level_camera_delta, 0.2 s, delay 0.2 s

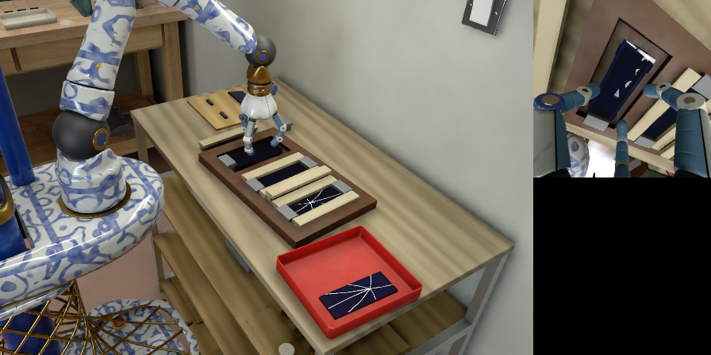R -1 689 1085, -1 100 0, 60 0 -80, 69, tips 0 -44 145, 37 21 144, -37 21 144. Base. Camera 1592, 2 59 80, 100 -3 0

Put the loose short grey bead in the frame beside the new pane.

R526477571500500500481t500510490i492496490m508495490
